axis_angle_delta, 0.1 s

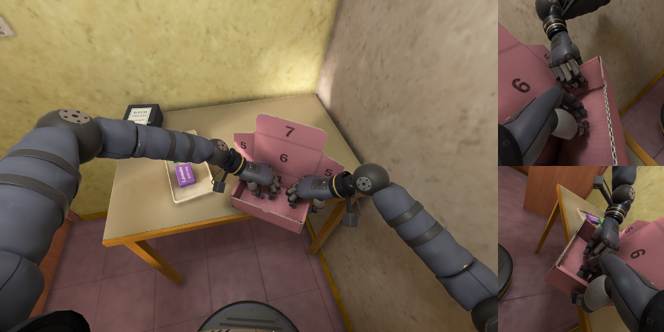R 441 -134 842, 2 4 -100, 34 94 4, 32, tips 17 25 123, 21 70 124, 4 75 124, -12 72 122, -28 74 110. L 486 -27 820, -8 -23 -97, 0 97 -23, 11, tips 15 -35 124, 21 -61 125, 4 -60 125, -13 -62 122, -28 -63 109. Base. Head 3 52. Camera 120 4 1443, 61 4 -79, 6 -100 0

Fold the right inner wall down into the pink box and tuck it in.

right position: 0.3 -0.2 -1.8; rotation: -0.93 0.34 0.13 3.8; gripper: 1.2; thumb: -0.2 1.0 -0.2; index: 0.0 -0.5 0.0; middle: 0.0 -0.3 0.0; ring: 0.0 -0.3 0.0; little: 0.0 -0.3 0.0
left position: 0.0 0.5 -1.4; rotation: 0.53 0.72 0.44 0.3; gripper: 3.7; thumb: -0.3 2.6 0.3; index: 0.0 0.0 0.0; ring: 0.0 0.1 0.0
base: 0.0 0.0 0.0
